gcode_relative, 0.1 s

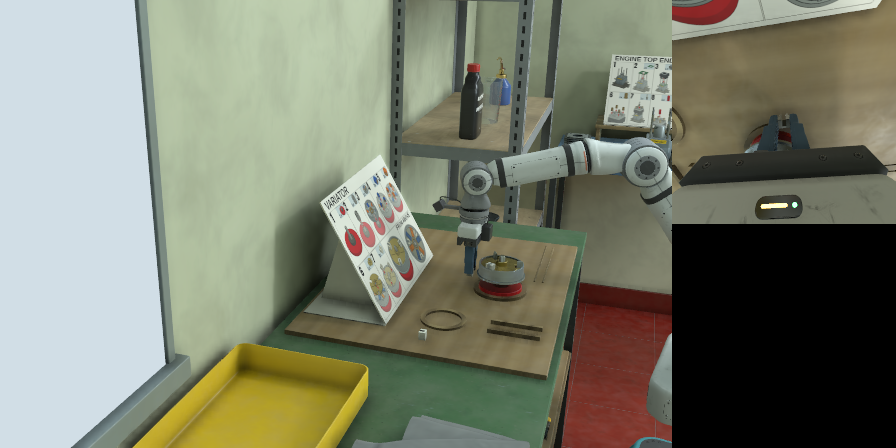R 596 264 51, 1 0 -100, 13 -99 0, 16. Base. Camera -25 1949 799, 48 -81 -34, -86 -51 0

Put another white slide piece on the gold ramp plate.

G91 G1 X1.9 Y-0.8 Z9.8 A-0.1 B-0.3 C3.8 S10.1
